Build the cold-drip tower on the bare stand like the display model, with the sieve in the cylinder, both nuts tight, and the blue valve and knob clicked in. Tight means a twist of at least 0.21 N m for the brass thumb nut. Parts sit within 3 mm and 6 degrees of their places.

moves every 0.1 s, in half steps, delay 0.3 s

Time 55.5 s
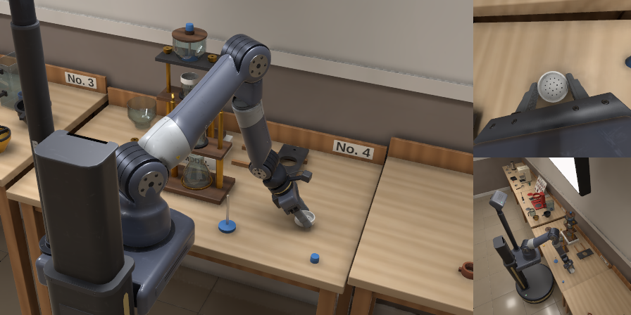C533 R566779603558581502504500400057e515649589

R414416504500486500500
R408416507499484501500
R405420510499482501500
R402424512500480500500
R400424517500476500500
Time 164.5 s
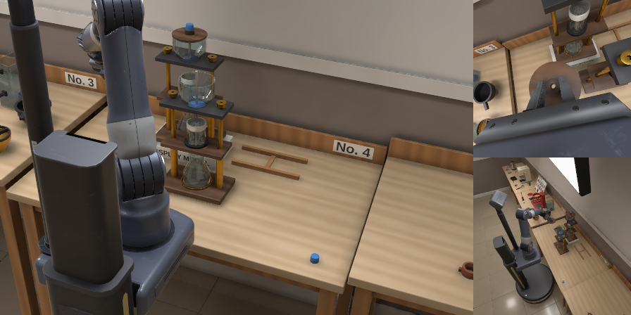C533 R433702661522580557594500465029e448613562

R589424472500522500500
R587438473500524500500
R577458477501520499500
R559480484500516497500
R540496490499510499500
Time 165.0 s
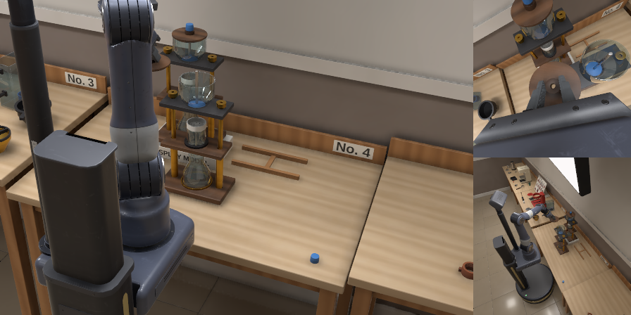C533 R455679654531580552585500448029e456611545

R521502496500506500500
hold
hold
hold
hold
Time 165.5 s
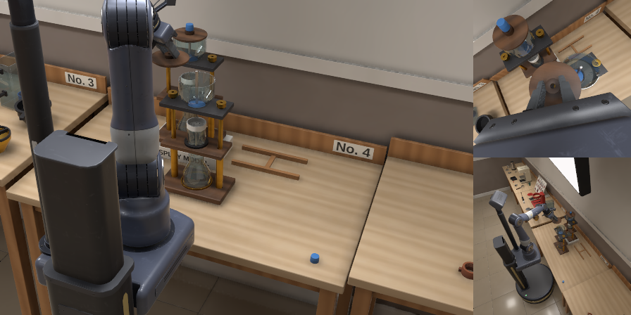C533 R467676651537579548579500439029e457611540

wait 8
R516500496
R533500491
R551500488
R561502484
R566506482
R561510484
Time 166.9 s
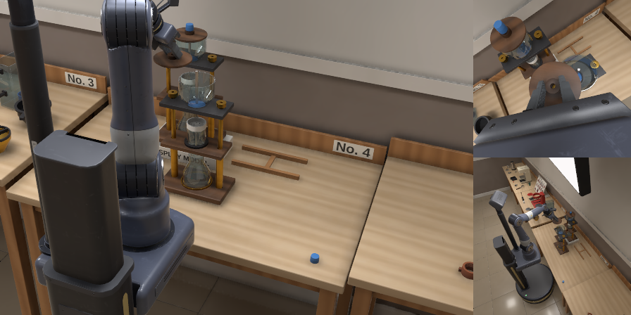C533 R470676650537579548579500439029e457611539

R541518489
R520524495
R506520497
R501510499
hold
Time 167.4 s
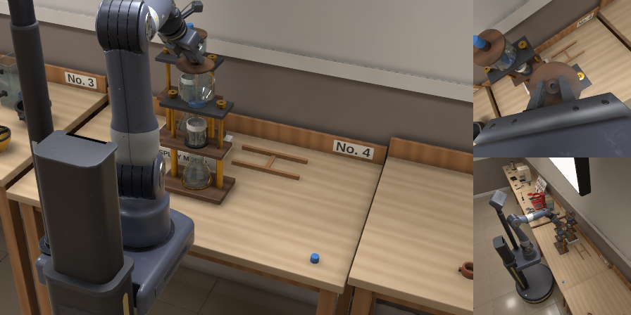C533 R485678646537579548579500439029e455611536

hold
R501500499
hold
R501502499
R500512500
R500522500
R500528500
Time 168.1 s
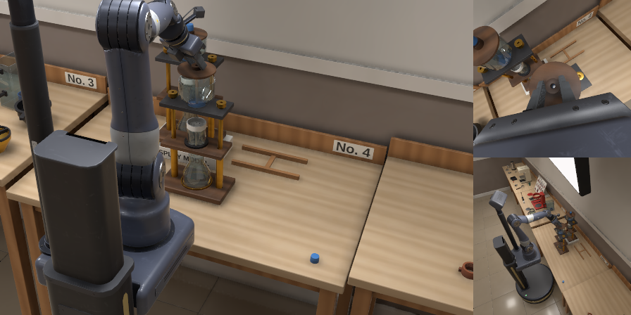C533 R485681646537579548579500439029e455611537

R501528499
R501520499
R501508499
hold
hold
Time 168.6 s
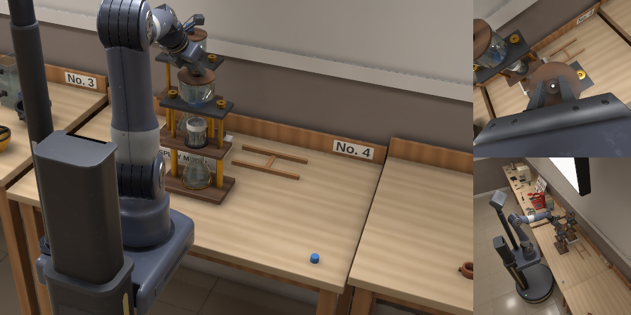C533 R485687646537579548579499439029e456611539

R500500500500500500513
hold
hold
R501500499
R500498497
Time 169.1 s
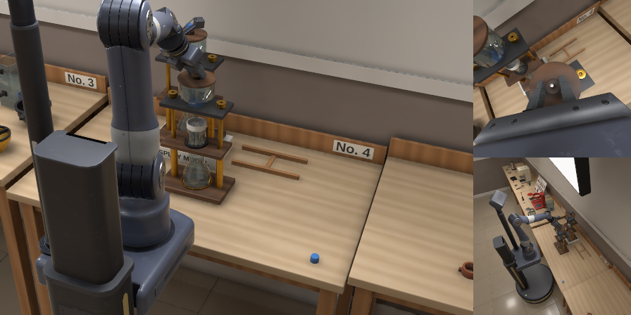C533 R485689646537579548579500439034e456611539

R496490493
R493478484500502500500
R502472468500504500500
R519470450499510501500
R543478426497520503500
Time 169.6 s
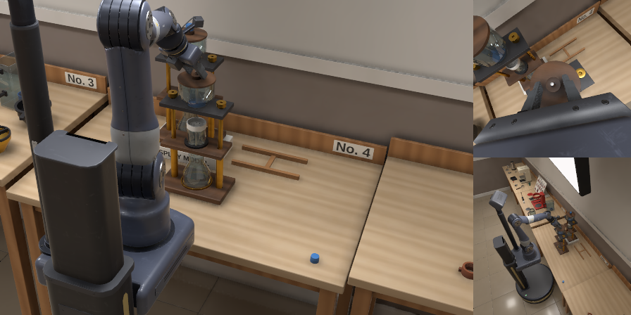C533 R484687645537579548579499439042e455611538

R562490409494528505506
R575506402491534508500
R581522402490538512500
R582538406490540515500
R582550409490540515500
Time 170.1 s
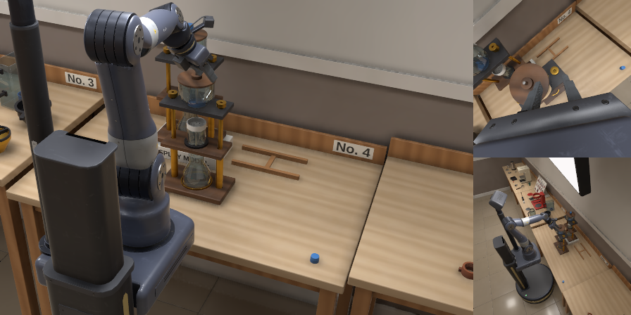C533 R494682627542582539568500427046e452613525

R581558416490540515500
R579564421491540517500
R577570428492538518500
R577576430494536520500
R573580434495534518500
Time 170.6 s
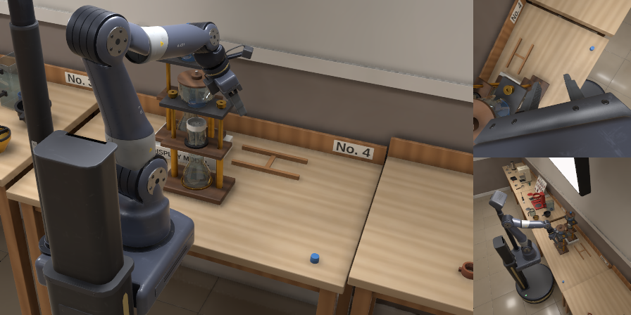C533 R516694603540590517538500407048e445613528

R571584439497532517500
R570588443498530518500
R568592447498526518500
R567594451498524518500
R565596453501522518500
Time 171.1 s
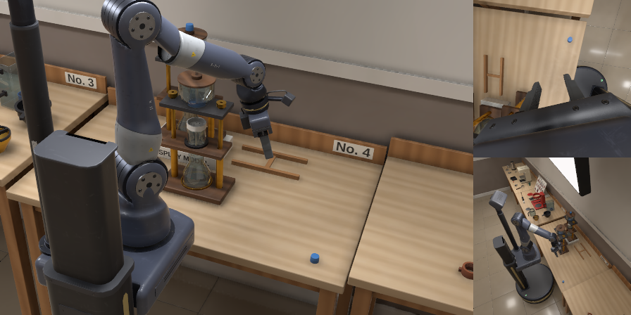C533 R535715585526597502507501400048e458611545

R562596455501520518500
R562600458501518516500
R561602462501516513500
R558602465502514511500
R552596471501512507500
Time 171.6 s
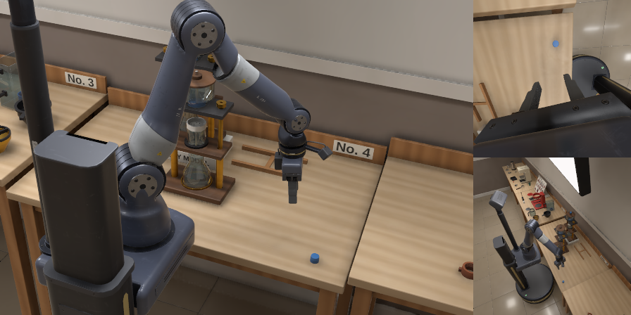C533 R552740573508600499486500401048e489618555

R545588475500508503500
R532568484500506500500
R519544491
R509524495500502500500
R503510497
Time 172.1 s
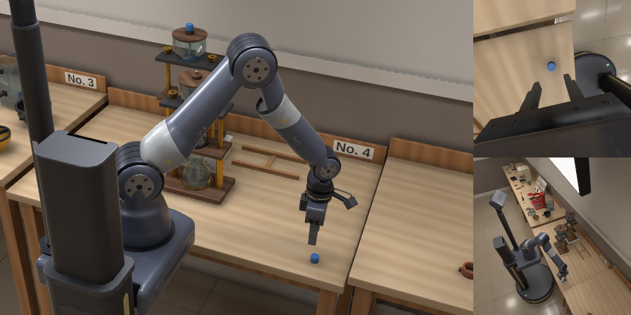C533 R566766564500600500475500403048e518636556

hold
hold
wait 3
R496498501
hold
hold
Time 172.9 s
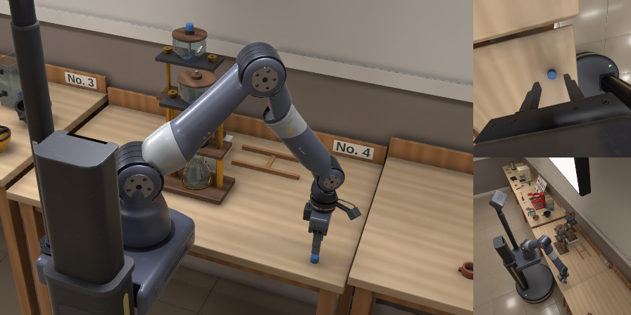C533 R568771563500600500474500403048e523641556

R500500500
hold
R500506500
R499514499
R499530499
R499544499
R500548500
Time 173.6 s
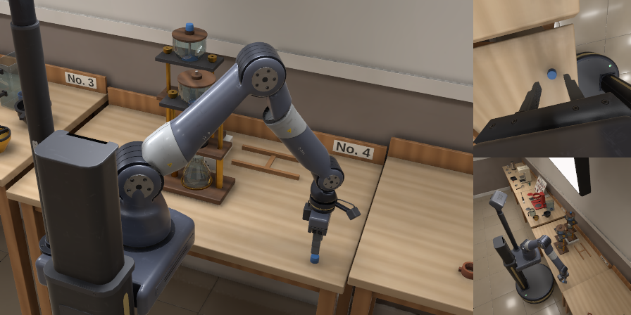C533 R568771564500600500474500403048e523641556

R499538501
R497524500
R499512499
R500504500
hold
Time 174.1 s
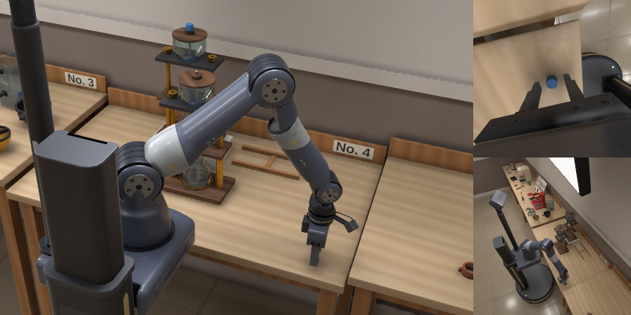C533 R568782564500600500474500403048e529648557

hold
hold
R499498499499500499460
R499498499499500499460
R499498501500498500460
R499500501500498500464
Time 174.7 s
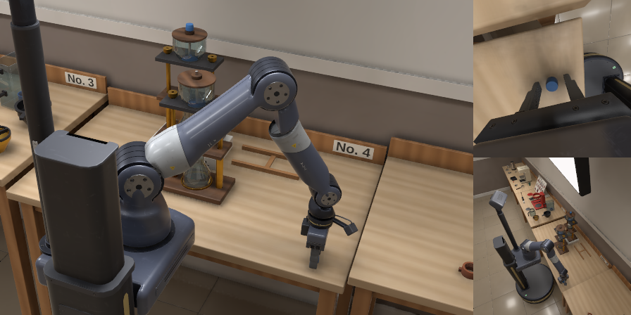C533 R568783564500600500474500403048e530649557

R499500499500500500500
R499500499
R499492499
R499478501
R490456504
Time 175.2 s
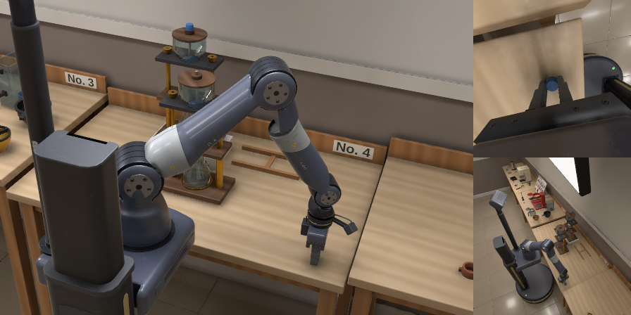C533 R568783563500600499475499403023e529649557

R476436512500496500500
R460416518500492500500
R445400527500490500500
R437392532500488500500
R435394536501486501500
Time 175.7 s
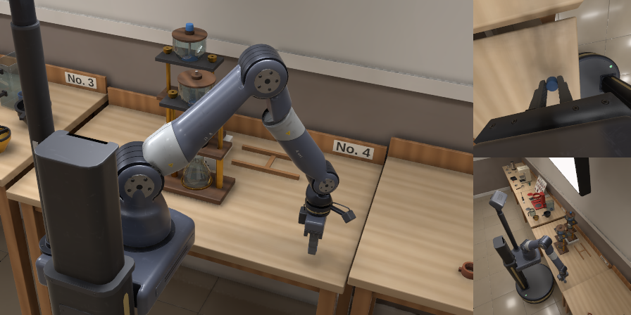C533 R564772565500600499476499403023e524642557

R434396537501486501500
R434396540500484503500
R431398543499482501500
R431400546500480500500
R429400547501478501500
